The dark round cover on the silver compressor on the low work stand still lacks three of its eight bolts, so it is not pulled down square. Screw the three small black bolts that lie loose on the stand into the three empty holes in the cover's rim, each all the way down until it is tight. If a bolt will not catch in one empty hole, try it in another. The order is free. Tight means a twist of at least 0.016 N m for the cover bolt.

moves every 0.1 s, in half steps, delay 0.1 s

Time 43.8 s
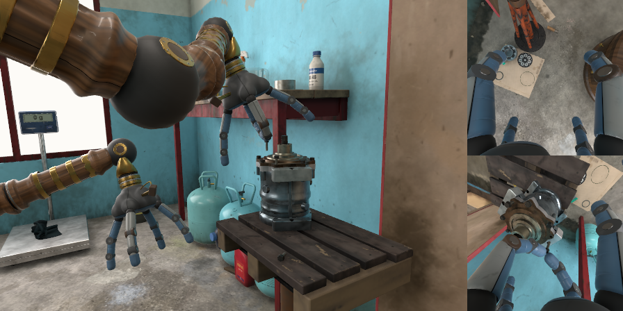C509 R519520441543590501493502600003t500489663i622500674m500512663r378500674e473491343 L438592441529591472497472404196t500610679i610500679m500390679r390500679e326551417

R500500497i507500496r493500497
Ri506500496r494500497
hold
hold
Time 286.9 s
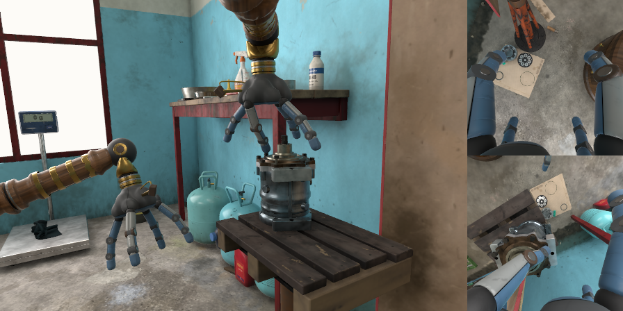C509 R518525440502600502576497565118t500503677i641500660m500640660r360500661e490456337 L438592441529591472497472404196t500610679i610500679m500390679r390500679e326551417

R498504499503598503500
R497504497502596504500e495512503
R497504497502596504500
R498502496503598503500e499510502
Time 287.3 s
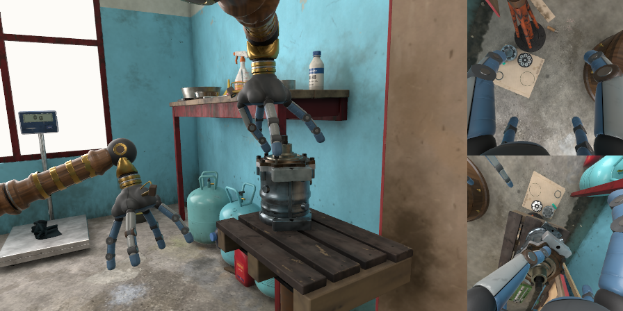C509 R518525440502600503600498497117t500504676i641500660m500640660r360500661e489457337 L438592441529591472497472404196t500610679i610500679m500390679r390500679e326552417

R498502496503598503500
R498502496502596504500e496508505
R497504497500594503500
R498504499502568501500
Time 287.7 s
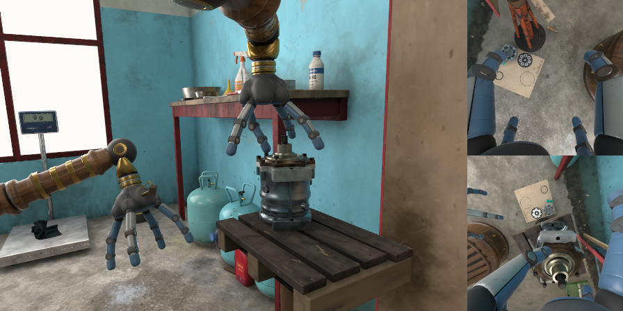C509 R518525440501600503572501431117t500503677i641500660m500640660r360500661e489458337 L438592441529591472497472404196t500610679i610500679m500390679r390500679e326552417

R497504497502530501500
R498502496500506500500
hold
hold
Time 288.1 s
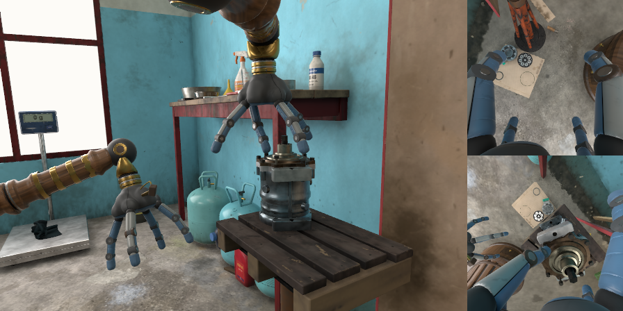C509 R518525440502600503548502412117t500503677i641500660m500640660r360500661e489459337 L438592441529591472497472404196t500610679i610500679m500390679r390500679e326551417

R498498499
R498492499
R497490497500472500500e499492504
R498492496500432497500e502490504
